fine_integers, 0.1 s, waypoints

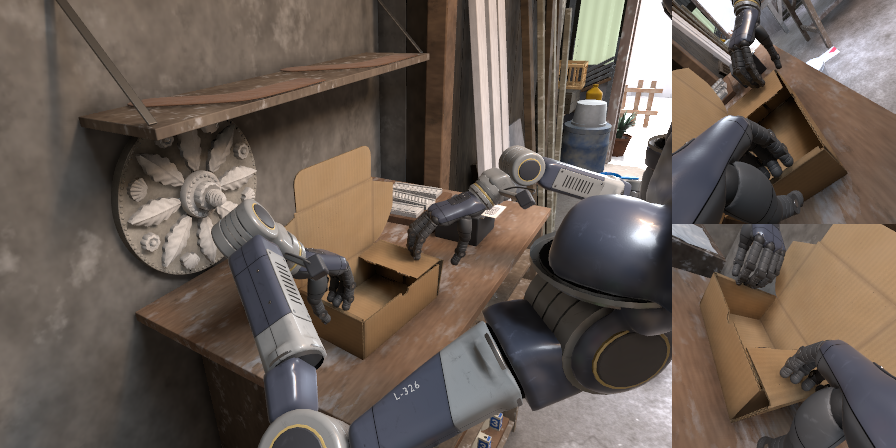R 439 -104 82, 16 23 -96, 63 72 28, 67, tips 15 6 124, 21 88 125, 4 89 125, -13 87 122, -27 86 110. L 469 163 90, -2 -11 -99, 2 99 -11, 24, tips 15 -27 125, 21 -69 126, 4 -64 122, -13 -68 122, -28 -70 109. Base. Camera -7 631 559, 63 -65 -42, -73 -68 -6
43947,-10435,8234,10637,28510,4243,6727,1459,625,12447,2091,8779,12510,431,8926,12483,-1260,8735,12153,-2655,8567,11013,46898,16253,8990,-285,-31213,1770,2437,1524,-2726,12456,2113,-6899,12567,406,-6426,12214,-1269,-6788,12188,-2796,-7001,10916,0,0,0

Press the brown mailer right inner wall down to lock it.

45214,-10625,7634,7278,29836,4769,5444,1460,1306,12447,2090,8047,12508,402,8218,12532,-1260,8099,12154,-2705,8615,10912,46893,16469,7422,-287,-31066,1219,3003,1544,-2774,12441,2075,-6644,12548,395,-7818,13012,-1266,-6793,12192,-2790,-7020,10918,-3,18,7
